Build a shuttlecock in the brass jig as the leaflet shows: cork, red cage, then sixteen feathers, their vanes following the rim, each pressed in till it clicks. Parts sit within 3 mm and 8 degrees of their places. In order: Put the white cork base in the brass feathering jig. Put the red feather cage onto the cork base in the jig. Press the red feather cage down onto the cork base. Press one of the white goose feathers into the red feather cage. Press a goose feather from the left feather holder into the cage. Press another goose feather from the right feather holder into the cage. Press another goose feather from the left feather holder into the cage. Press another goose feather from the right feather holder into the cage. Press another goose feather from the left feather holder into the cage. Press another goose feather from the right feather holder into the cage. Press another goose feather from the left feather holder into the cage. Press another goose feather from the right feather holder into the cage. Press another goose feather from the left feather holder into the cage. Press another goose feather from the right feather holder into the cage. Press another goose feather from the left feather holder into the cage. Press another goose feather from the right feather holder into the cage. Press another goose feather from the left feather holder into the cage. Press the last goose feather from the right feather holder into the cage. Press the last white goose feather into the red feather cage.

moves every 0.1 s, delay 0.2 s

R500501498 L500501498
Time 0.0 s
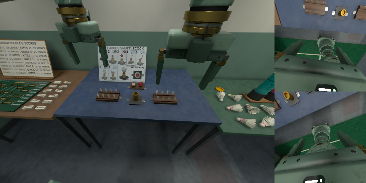C543 R532538304501600500598499480110e594491266 L456537334499600500598501481110e399495287

hold
B502500501
B505501502
B507502503
L499501499 B509502503
B512502504
B514503505
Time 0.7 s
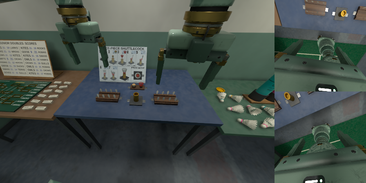C543 R532538304501600500598499480110e594491267 L456537334499600499598501481110e399495287

B515503506
B517504506
B519504507
B521504508
B522505508
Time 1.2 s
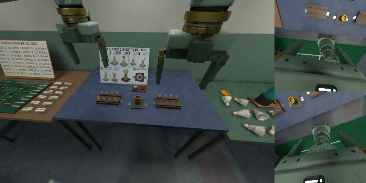C543 R532538304501600500598499480110e594491267 L456537334499600499598501481110e398495288

B523505508
R499501498 B524505509
B524505509
B524505509
B525505509
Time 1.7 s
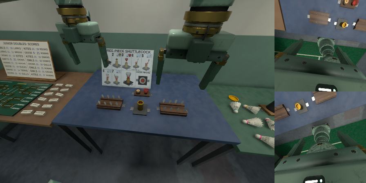C543 R532538304501600500598499480110e594491268 L456537334499600499598501481110e398495288

B525506509
B525506509
B524505509
B523505509
B523505509
